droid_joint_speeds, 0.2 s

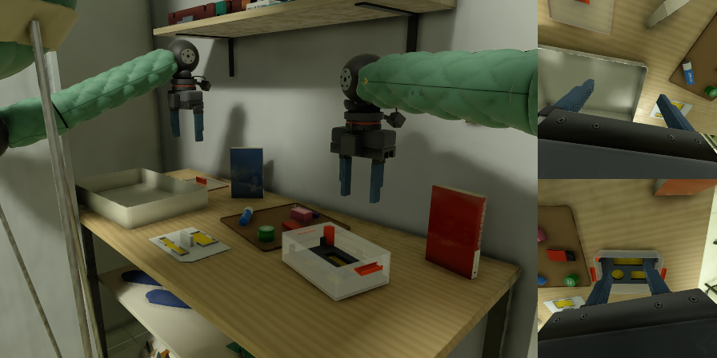R joints 48 31 -73 105 -126 93 -112, 660 -41 885, 0 0 -100, 0 -100 0, 54. L joints 6 37 3 110 40 -113 10, 623 509 944, 0 0 -100, 0 -100 0, 110. Torso joints 862. Camera 54 -447 1097, 65 71 -25, 73 -68 -1

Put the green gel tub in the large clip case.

[-0.02, -0.32, -0.15, -0.13, -0.14, 0.00, 0.22, 0.51, 0.00, 0.00, 0.00, 0.00, 0.00, 0.00, 0.00, 0.00, 0.000]
